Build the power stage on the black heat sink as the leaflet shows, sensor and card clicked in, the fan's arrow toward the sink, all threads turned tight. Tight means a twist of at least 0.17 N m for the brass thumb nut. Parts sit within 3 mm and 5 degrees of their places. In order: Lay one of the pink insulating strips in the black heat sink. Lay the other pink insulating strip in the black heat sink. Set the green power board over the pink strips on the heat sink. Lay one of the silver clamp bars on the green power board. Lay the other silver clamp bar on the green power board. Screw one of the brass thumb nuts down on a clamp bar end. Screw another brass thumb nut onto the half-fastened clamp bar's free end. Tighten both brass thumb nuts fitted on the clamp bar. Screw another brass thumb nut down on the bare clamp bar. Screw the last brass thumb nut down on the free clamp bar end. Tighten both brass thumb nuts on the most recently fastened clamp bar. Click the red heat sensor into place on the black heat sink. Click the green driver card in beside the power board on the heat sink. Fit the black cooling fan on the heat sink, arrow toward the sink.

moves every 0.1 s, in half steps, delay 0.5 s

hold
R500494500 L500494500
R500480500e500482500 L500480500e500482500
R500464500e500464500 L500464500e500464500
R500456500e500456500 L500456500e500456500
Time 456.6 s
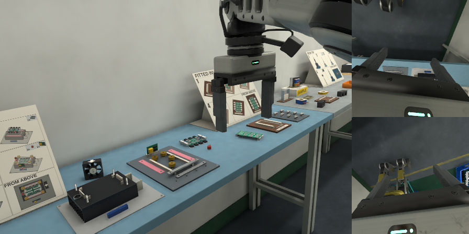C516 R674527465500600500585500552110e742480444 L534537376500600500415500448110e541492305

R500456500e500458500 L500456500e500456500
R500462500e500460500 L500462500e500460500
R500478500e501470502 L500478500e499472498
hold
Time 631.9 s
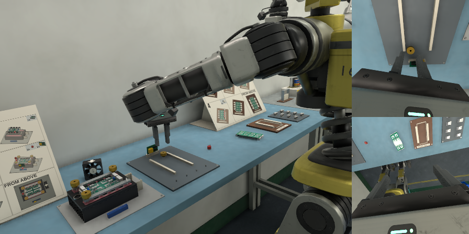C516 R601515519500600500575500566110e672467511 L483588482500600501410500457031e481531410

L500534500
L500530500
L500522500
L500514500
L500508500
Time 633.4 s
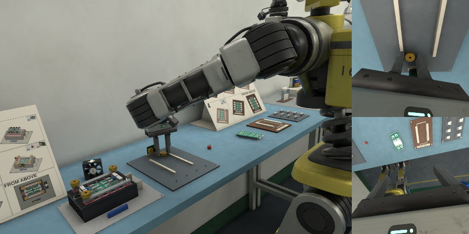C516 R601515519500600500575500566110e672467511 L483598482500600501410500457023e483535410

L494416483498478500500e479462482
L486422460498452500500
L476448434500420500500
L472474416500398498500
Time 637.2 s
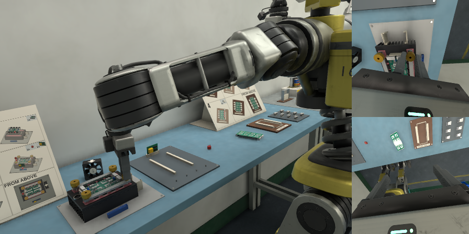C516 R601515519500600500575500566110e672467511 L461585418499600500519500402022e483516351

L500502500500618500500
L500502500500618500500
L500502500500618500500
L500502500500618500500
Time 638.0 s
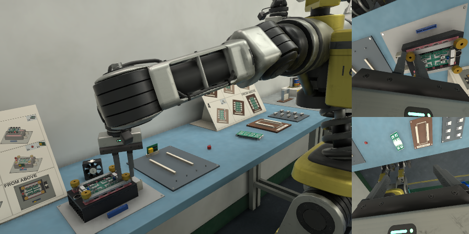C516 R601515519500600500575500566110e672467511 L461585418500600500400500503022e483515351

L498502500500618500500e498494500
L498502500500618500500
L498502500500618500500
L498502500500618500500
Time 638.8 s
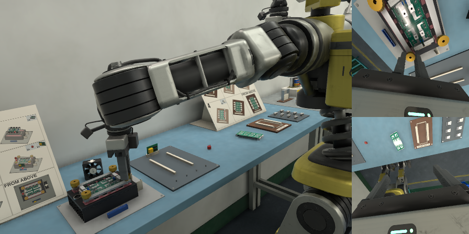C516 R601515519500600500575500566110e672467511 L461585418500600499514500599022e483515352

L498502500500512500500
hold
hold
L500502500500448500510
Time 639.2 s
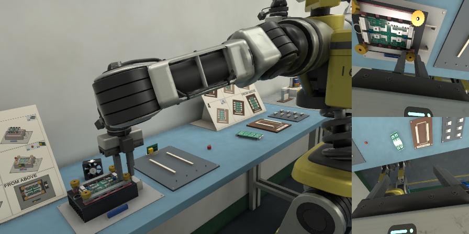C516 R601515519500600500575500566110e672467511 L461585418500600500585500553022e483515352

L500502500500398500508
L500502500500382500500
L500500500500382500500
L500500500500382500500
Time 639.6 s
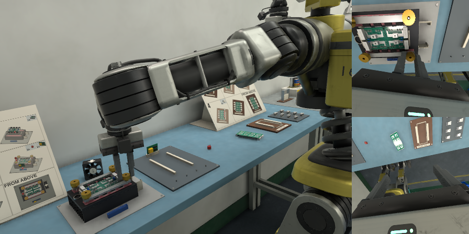C516 R601515519500600500575500566110e672467511 L461585418500600499590500543022e483515352

L500500500500382500500
L500500500500382500500e499496502
L500500500500382500500
L500500500500382500500
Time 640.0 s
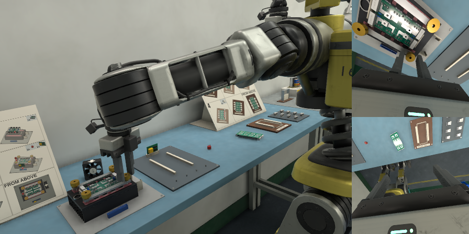C516 R601515519500600500575500566110e672467511 L461585418500600500530500595030e483515352

L500500500500382500500
L500500500500382500500
L500500500500382500500
L500500500500382500500
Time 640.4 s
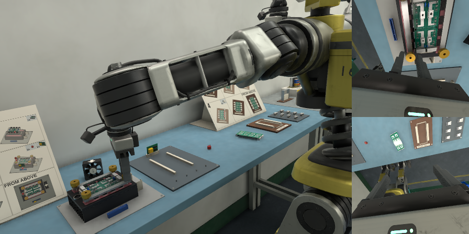C516 R601515519500600500575500566110e672467511 L461585418500600500444500583030e483515351

L500500500500382500500
L500500500500382500500
L500500500500382500500
L500500500500382500500e499498502
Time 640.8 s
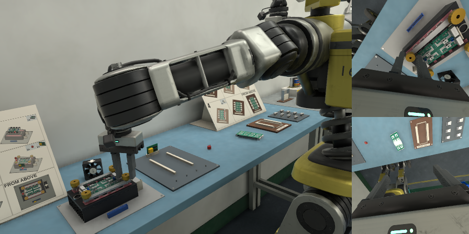C516 R601515519500600500575500566110e672467511 L461585418500600501400500508030e483515351

L500500500502382500500
L498500500502382500500
L500500500500382498500
L500500500500382500500
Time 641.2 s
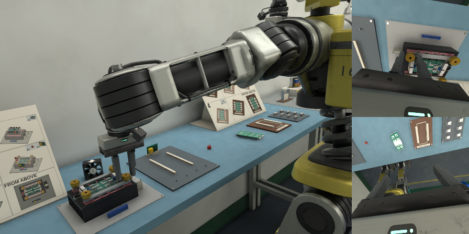C516 R601515519500600500575500566110e672467511 L461585418499600500432499427030e484516351

L500500500500382500500
L500500500500382500500
L500500500500382500500
L500500500500382500500e498494500
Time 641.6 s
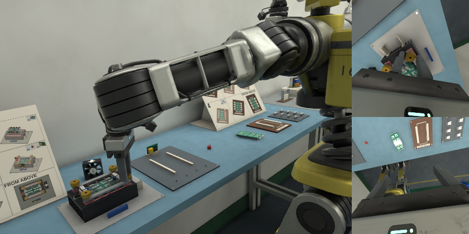C516 R601515519500600500575500566110e672467511 L461585418500600500515500401030e483516351

L500500500500390500500
L500498500500432500500
L502500500500476500500
hold
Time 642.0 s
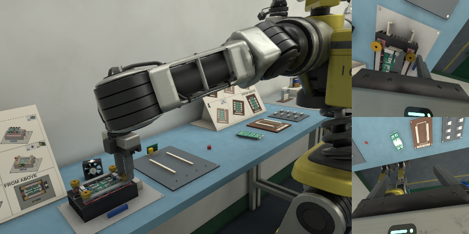C516 R601515519500600500575500566110e672467511 L461585418500600500586500450030e483517351

hold
L498500500500552500480
L498500500500602500500
L500500500500616500500
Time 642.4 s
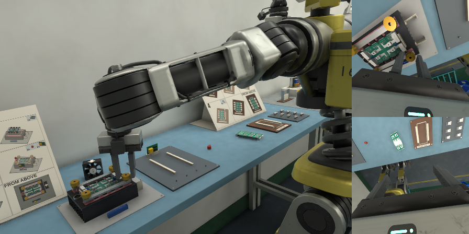C516 R601515519500600500575500566110e672467511 L461585418500600499600500501030e483516352

L500500500500616500500
L500500500500618500500
L500500500500620500500
L500500500500618500500
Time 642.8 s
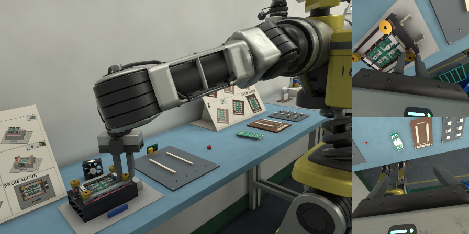C516 R601515519500600500575500566110e672467511 L461585418500600499593500464023e483516352

L500500500500618500500
L500500500500618500500
L500500500500618500500
L500500500500618500500
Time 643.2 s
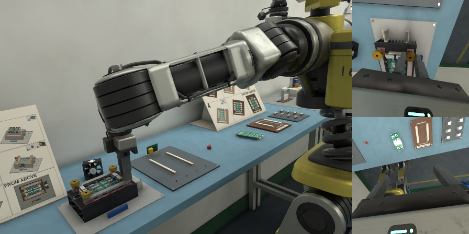C516 R601515519500600500575500566110e672467511 L461585418499600500530500405023e483516351

L500500500500618500500
L500500500500618500500
L500500500500618500500e498492500
L500500500500618500500
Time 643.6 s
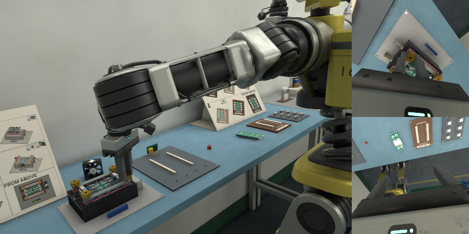C516 R601515519500600500575500566110e672467511 L461585418499600500444500417023e483516351

L500500500500618500500
L500500500500618500500
L500500500500618500500
L500500500500618500500
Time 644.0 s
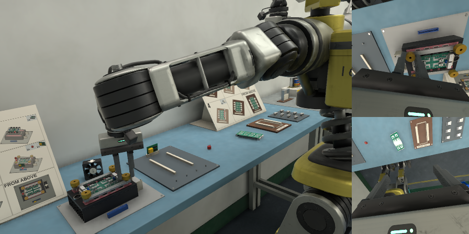C516 R601515519500600500575500566110e672467511 L461585418500600501400500492023e483515351

L500500500500618500500
L500500500500618500500
L500500500500618500500
L500500500500618500500
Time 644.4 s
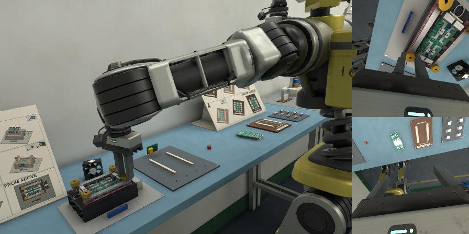C516 R601515519500600500575500566110e672467511 L461585418500600500431500573023e483515351

L500500500500620500500
L500500500500620500500
L500500500500610500500
L500500500500568500500
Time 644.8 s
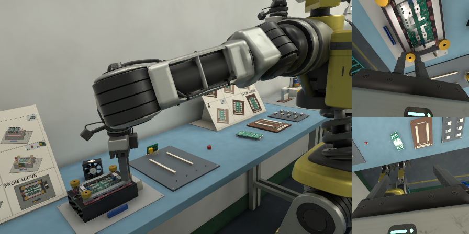C516 R601515519500600500575500566110e672467511 L461585418501600500514500599023e483515352

L500500500500524500500
hold
hold
L500500500500450500510
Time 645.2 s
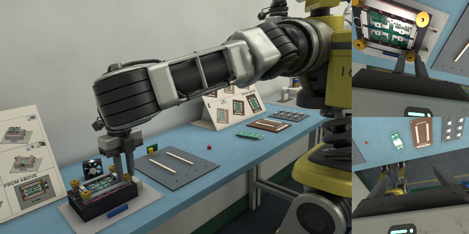C516 R601515519500600500575500566110e672467511 L461585418500600499585500552023e483515352

L500500500500400500508e499496502
L500500500500382500500
L500500500500382500500
L500502500500382500500
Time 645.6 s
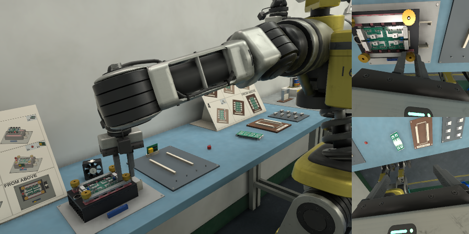C516 R601515519500600500575500566110e672467511 L461585418500600499590500543023e483515352

L500500500500382500500
L500500500500382500500
L500500500500382500500
L500500500500382500500
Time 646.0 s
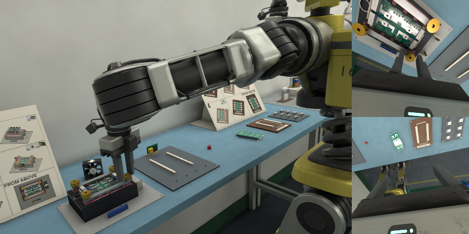C516 R601515519500600500575500566110e672467511 L461585418501600500541500591031e483515352

L500500500500382500500
L500500500500382500500
L500500500500382500500
L500500500500382498500e498492500
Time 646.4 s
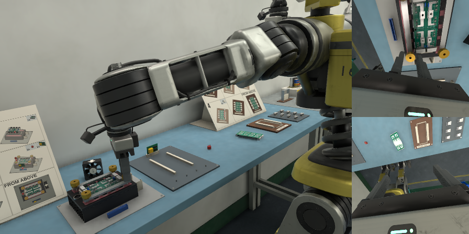C516 R601515519500600500575500566110e672467511 L461585418500600501444500583031e483515351

L500500500500382498500
L498498500500382500500
L500502500500382500500
L500500500500382500500
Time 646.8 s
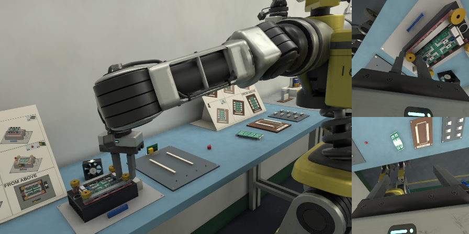C516 R601515519500600500575500566110e672467511 L461585418500600501400500508031e484516351

L500500500500382500500
L500500500500382500500
L500500500500382500500
L500500500500382500500
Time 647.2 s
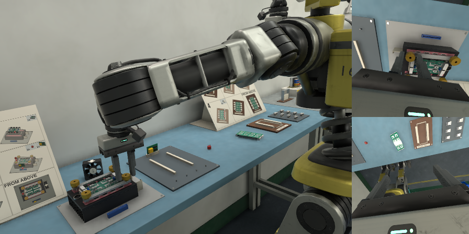C516 R601515519500600500575500566110e672467511 L461585418500600500432500427031e483515351

L500500500500382500500
L500500500500382500500
L500500500500382500500
L500500500500382500500
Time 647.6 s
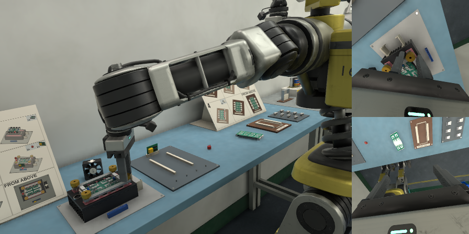C516 R601515519500600500575500566110e672467511 L461585418499600500515500401031e483515351

L502500500500390500500
L500500500500432500500
L500500500500476500500
hold
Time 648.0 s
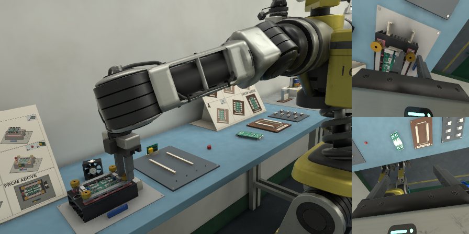C516 R601515519500600500575500566110e672467511 L461585418500600499586500450031e483516352

hold
L500500500500552500480
L500500500500600500500
L500500500500616500500e498492500
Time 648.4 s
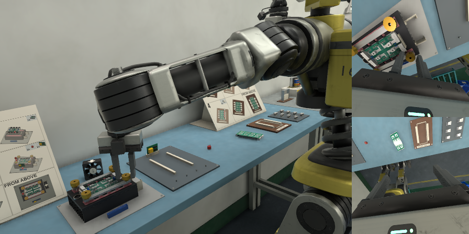C516 R601515519500600500575500566110e672467511 L461585418500600499600500501031e483517352

L500500500500618500500
L500500500500618500500
L500500500500618500500
L500500500500618500500
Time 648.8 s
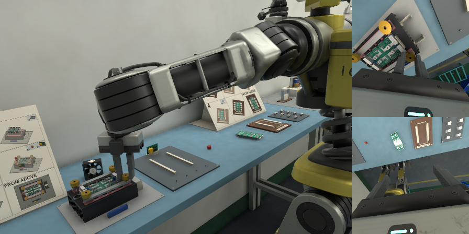C516 R601515519500600500575500566110e672467511 L461585418500600499593500464023e483517352

L500500500500618500500
L500500500500618500500
L500500500500618500500
L500500500500618500500
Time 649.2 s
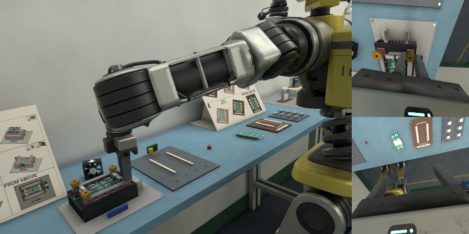C516 R601515519500600500575500566110e672467511 L461586418499600500530500405023e483516351

L500500500500618500500
L500500500500620500500
L500500500500620500500
L500500500500618500500
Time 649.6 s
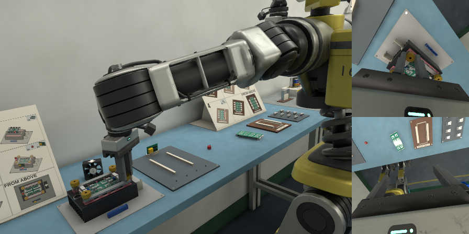C516 R601515519500600500575500566110e672467511 L461586418499600500454500411023e483515351

L500500500500618500500
L500500500500618500500e497496505
L500500500500618500500
L500500500500618500500
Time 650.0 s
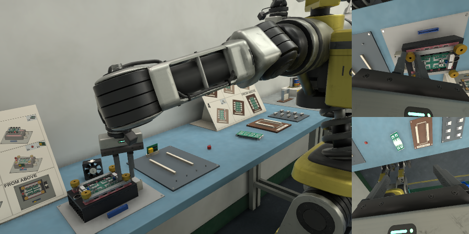C516 R601515519500600500575500566110e672467511 L461586418500600501400500492023e484515351

L500500500500618500500
L500500500500618500500
L500500500500618500500
L500500500500618500500
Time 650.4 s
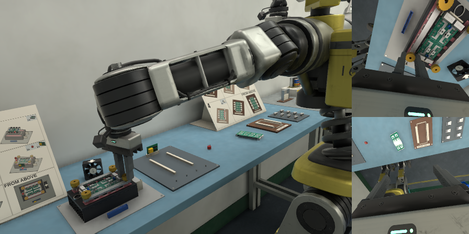C516 R601515519500600500575500566110e672467511 L461586418500600501432500573023e483515351

L500500500500618500500
L500500500500618500500
L500500500500610500500
L500500500500568500500
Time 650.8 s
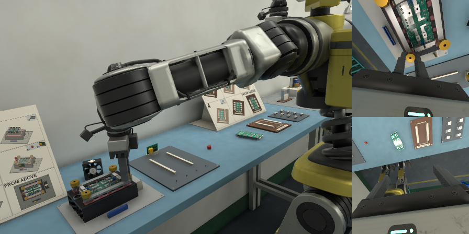C516 R601515519500600500575500566110e672467511 L461586418501600500514500599023e483515352

L500500500500524500500
hold
hold
L500500500500450500510
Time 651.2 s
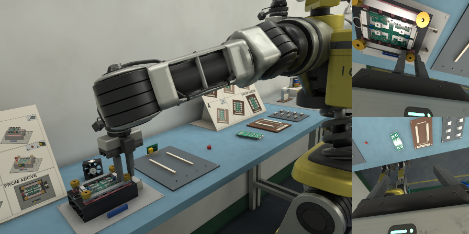C516 R601515519500600500575500566110e672467511 L461586418500600499585500553023e483515352

L500500500500400500508e500494498
L500500500500384500500
L500498500500382500500
L500500500500382500500
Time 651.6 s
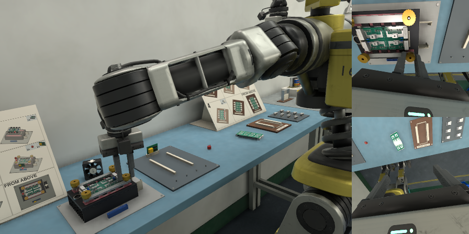C516 R601515519500600500575500566110e672467511 L461586418500600499590500543023e483515352

L500500500500382500500
L500500500500382500500
L500500500500382500500
L500500500500382500500
